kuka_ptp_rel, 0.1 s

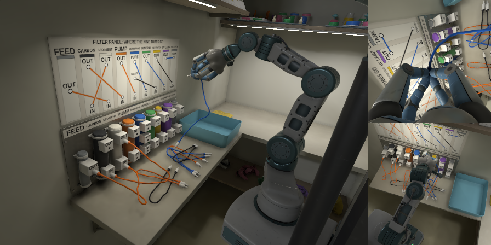R joints 63 -67 -17 94 -19 49 -111, 556 -41 1292, 76 26 -60, -54 77 -35, 4, tips 0 -15 155, 14 0 155, 0 8 153, -8 0 152. Torso joints 578. Base. Camera -102 664 1472, 64 -65 -40, -68 -72 8

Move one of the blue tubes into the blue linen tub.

PTP_REL {A1 0.24, A2 0.16, A3 0.26, A4 -0.66, A5 -0.64, A6 0.33, A7 0.34}
GRIP(0.0)
